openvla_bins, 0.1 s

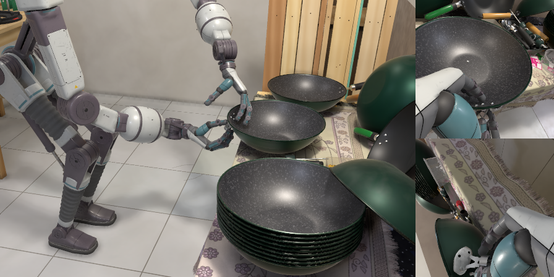R 70 -40 1737, 81 -45 -37, 37 89 -27, 20, tips 21 37 153, 30 77 155, 5 78 155. L 65 -109 1728, -47 87 -12, -88 -46 10, 119, tips 20 14 152, 30 -118 154, 5 -151 151. Base. Camera 1347, 2 -89 -46

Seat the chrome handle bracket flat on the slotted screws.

128 127 129 136 123 130 12 128 128 128 128 128 128 128 128 128 128 128 128 128 128 128 255 128 128 128 128 128 128 128 128 128 128 128 128
